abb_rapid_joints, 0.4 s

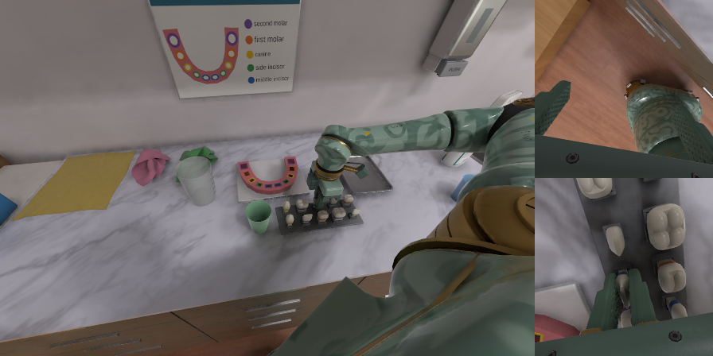R joints 96 88 -107 126 -129 87 -45, 352 -396 40, 1 0 -100, -87 50 -1, 12. L joints 62 71 -62 121 109 -107 81, 406 336 56, 0 0 -100, 0 -100 0, 110. Torso joints 271. Base. Head -38 45. Camera 158 -50 508, 56 -43 -71, -61 -79 0
T_ROB_R: MoveAbsJ [96.3,87.6,-107.2,126.5,-128.9,86.8,-44.6], vmax, fine, tool0;
T_ROB_R: g_MoveTo 12.4;
T_ROB_L: MoveAbsJ [61.5,71.1,-62.2,121.2,109.1,-106.8,81.5], vmax, fine, tool0;
T_ROB_L: g_MoveTo 110.0;
Set_torso [270.8];
Set_base [0.0,0.0,0.0];
Set_head [-37.9,45.1];

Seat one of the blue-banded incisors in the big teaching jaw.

T_ROB_R: MoveAbsJ [100.6,89.7,-101.2,128.9,-127.1,97.6,-50.3], vmax, fine, tool0;
T_ROB_R: g_MoveTo 0.0;
Set_head [-37.8,45.1];
